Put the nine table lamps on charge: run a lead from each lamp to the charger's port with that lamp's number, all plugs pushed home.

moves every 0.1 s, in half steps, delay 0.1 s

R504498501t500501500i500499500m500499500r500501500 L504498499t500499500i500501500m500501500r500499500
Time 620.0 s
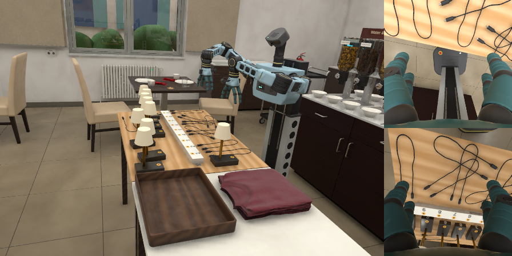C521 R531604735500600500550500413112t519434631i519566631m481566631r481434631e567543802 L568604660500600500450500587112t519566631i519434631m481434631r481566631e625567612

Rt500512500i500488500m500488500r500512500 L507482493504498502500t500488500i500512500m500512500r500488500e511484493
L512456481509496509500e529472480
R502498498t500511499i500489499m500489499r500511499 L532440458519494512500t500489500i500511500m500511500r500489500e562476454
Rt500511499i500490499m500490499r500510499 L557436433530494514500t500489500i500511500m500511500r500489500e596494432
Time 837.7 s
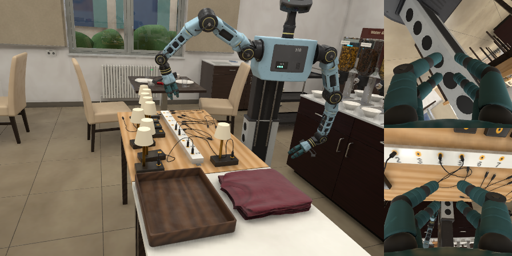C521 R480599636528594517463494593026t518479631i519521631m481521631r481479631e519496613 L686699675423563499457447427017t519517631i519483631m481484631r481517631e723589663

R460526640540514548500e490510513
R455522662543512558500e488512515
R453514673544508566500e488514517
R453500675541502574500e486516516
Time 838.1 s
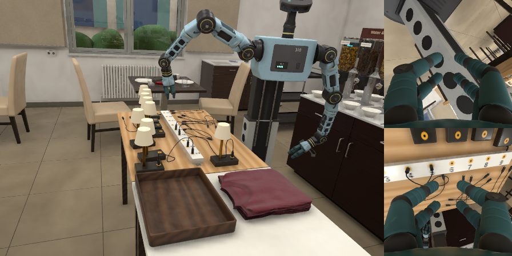C521 R474603655510594533473470592026t518479631i519521631m481521631r481479631e518497614 L686699675423563499457447427017t519517631i519483631m481484631r481517631e723589663

R458488668534496577500e486518516
R465476649526488578500e486520516
R476470622514482576500e484524516
R488466589501474573500e484526516
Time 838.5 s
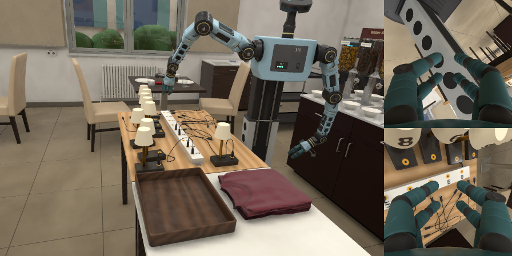C521 R465602685471580552492444582026t518479631i519521631m481521631r481479631e515500619 L686699675423563499457447427017t519517631i519483631m481484631r481517631e723589663

R503468553485470567500e484528516
R520470521470466557500e486526518
R536472490459466549500e486528516
R548472470450468540500e488524519
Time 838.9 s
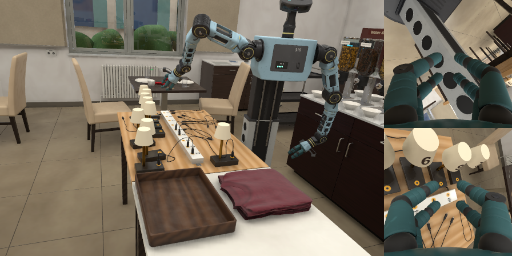C521 R464597693437567540498448585026t518479631i519521631m481521631r481479631e513504622 L686699675423563499457447427017t519517631i519483631m481484631r481517631e723589663

R559472453444472531500e488526515
R564472446441474523500
R564470442441478517500
R560470445446482511500
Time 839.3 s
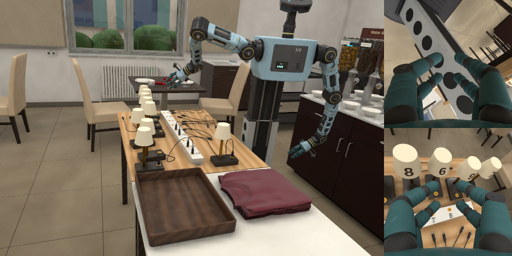C521 R473592686422562510492474596026t518479631i519521631m481521631r481479631e511508624 L686699675423563499457447427017t519517631i519483631m481484631r481517631e723589663

R551472452455486508500
R539478463465490506500
R525484475477494503500
hold
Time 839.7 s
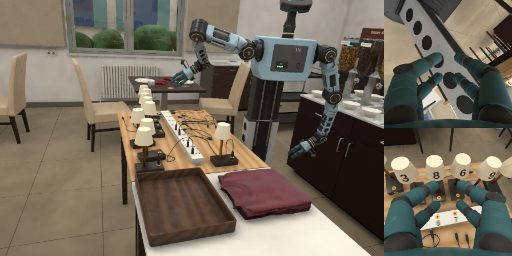C521 R480588679420559491486496599026t518479631i519521631m481521631r481479631e510509625 L686699675423563499457447427017t519517631i519483631m481484631r481517631e723589663

R505496493494498501500
hold
hold
hold
